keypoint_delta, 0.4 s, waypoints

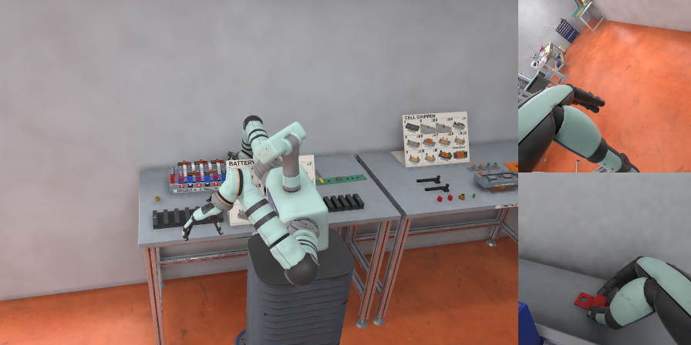R -134 1274 2133, -57 82 -3, -4 0 100, 6, tips 13 26 104, 14 54 105, 5 37 58. L -129 831 1008, 0 100 -1, 98 0 22, 81, tips 13 10 103, 18 -89 104, 3 -90 105. Base. Camera 1287, 2 52 85, 100 -4 0

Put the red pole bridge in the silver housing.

R499477501501501505501501492t501509498i501491497m500500497 L500500499500500501500501501 B500500501
